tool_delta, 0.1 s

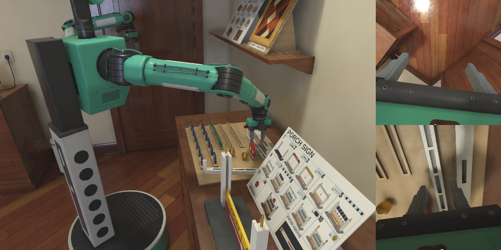R 319 645 1092, 0 100 0, 99 0 12, 44. L -377 272 1685, 0 100 0, -67 0 74, 110. Base. Camera 705, -2 44 90, 100 5 0

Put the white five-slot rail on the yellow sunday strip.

R500500520500500500500 L500500500 B500500500
